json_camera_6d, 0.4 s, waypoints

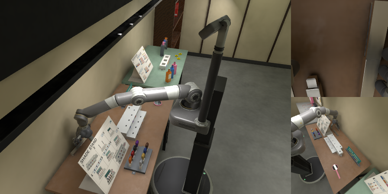R -437 350 1576, -4 81 58, -92 -25 29, 129, tips 0 -77 176, 30 76 178, 0 75 178, -30 75 178. Base. Camera 2100, 3 -81 -58
{"arm": {"position": [-0.437, 0.350, 1.576], "rotation": [-0.384, 0.524, -0.760, -0.923, -0.255, 0.290], "gripper": 0.129, "thumb": [0.000, -0.077, 0.176], "index": [0.030, 0.076, 0.178], "middle": [0.000, 0.075, 0.178], "ring": [-0.030, 0.075, 0.178]}, "base": [0.000, 0.000, 0.000]}

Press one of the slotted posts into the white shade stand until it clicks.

{"arm": {"position": [-0.413, 0.358, 1.571], "rotation": [-0.383, 0.523, -0.761, -0.923, -0.257, 0.288], "gripper": 0.130, "thumb": [0.000, -0.078, 0.176], "index": [0.030, 0.075, 0.178], "middle": [0.000, 0.076, 0.178], "ring": [-0.030, 0.076, 0.178]}, "base": [0.000, 0.000, 0.000]}
